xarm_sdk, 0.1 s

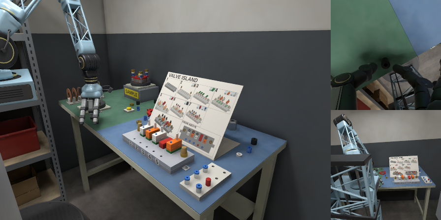R 416 21 44, -3 -4 -100, -50 -86 5, 35, tips 0 -32 175, 30 122 158, 0 26 177, -30 124 158. Base. Camera 150 -1007 443, 54 77 -35, 82 -57 0
arm.set_servo_cartesian([416.0, 20.7, 44.0, 177.2, 0.2, -30.2])
arm.set_gripper_position(198)
arm.move_thumb(0.0, -32.3, 175.2)
arm.move_index(30.3, 122.4, 158.5)
arm.move_middle(0.0, 26.4, 176.5)
arm.move_ring(-30.3, 123.6, 157.7)
base.move(0.0, 0.0, 0.0)

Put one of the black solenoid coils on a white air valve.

arm.set_servo_cartesian([416.1, 20.8, 35.9, 177.2, 0.2, -30.2])
arm.set_gripper_position(179)
arm.move_thumb(0.0, -29.3, 175.2)
arm.move_index(30.3, 124.4, 157.5)
arm.move_middle(0.0, 23.4, 176.5)
arm.move_ring(-30.3, 124.6, 157.7)
base.move(-0.1, 0.0, 0.0)
